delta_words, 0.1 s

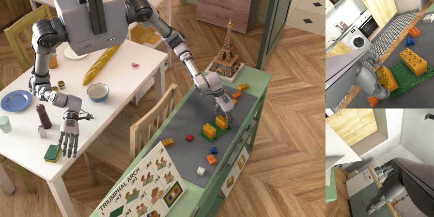R -426 1252 948, -18 71 -68, 33 -61 -72, 96, tips 15 -12 123, 26 105 124, 5 106 125, -16 106 122, -40 102 103. L 288 1485 1339, 1 100 1, -65 0 76, 69, tips 15 -5 123, 24 -89 125, 5 -89 125, -12 -43 57, -28 -40 52. Base. Camera 2356, -2 72 69, 100 3 0

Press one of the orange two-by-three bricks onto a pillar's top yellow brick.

R right 0 L right 4 up 21 away 6 ccw 2 open 11t500504500i500495500m500494500r500503507l500501503 B500500500
